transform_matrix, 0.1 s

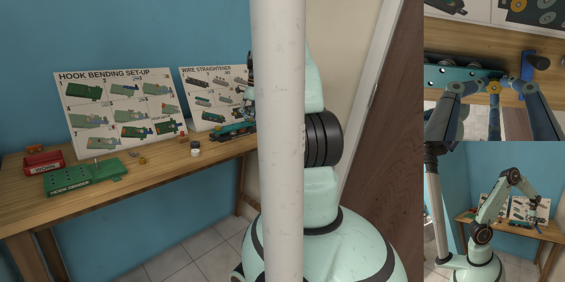R 316 -410 56, 0 -2 -100, -58 -82 1, 22, tips 0 -19 146, 16 10 146, -16 10 146. Base. Camera -162 439 364, 59 -70 -41, -76 -65 2
matrix: 0.816 -0.579 0.002 0.316 -0.579 -0.815 -0.015 -0.410 0.010 0.012 -1.000 0.056; gripper: 0.022; thumb: 0.000 -0.019 0.146; index: 0.016 0.010 0.146; middle: -0.016 0.010 0.146
base: 0.000 0.000 0.000

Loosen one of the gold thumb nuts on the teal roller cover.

matrix: 0.990 -0.143 0.006 0.316 -0.143 -0.990 -0.017 -0.410 0.008 0.016 -1.000 0.057; gripper: 0.007; thumb: 0.000 0.005 0.132; index: -0.013 -0.009 0.124; middle: 0.014 -0.008 0.124
